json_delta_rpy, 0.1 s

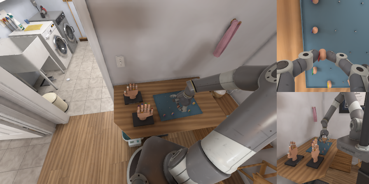R 508 1 118, 4 2 -100, 86 51 4, 11, tips 0 -19 174, 30 103 172, 0 15 176, -30 101 174. Base. Head 20 54. Camera 9 182 878, 55 20 -81, 34 -94 0

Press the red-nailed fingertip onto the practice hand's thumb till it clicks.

{"arm": {"position": {"x": -1.1, "y": 19.9, "z": 14.8}, "rotation": {"roll": 0.3, "pitch": -0.1, "yaw": 0.5}, "grip": 0.00}}
